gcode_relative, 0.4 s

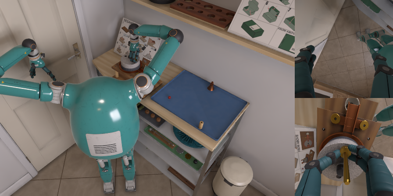R 414 -211 206, 0 0 -100, -84 54 0, 14, tips 0 -15 145, 12 17 146, -12 16 146. L 251 378 239, 0 -1 -100, -35 -94 1, 126, tips 0 75 145, 12 -74 147, -12 -74 147. Base. Camera -903 -155 1198, 68 -7 -73, -11 -99 0

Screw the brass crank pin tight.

T1 G91 G1 X0.0 Y0.5 Z0.0 A0.0 B0.0 C-1.0 S0.2
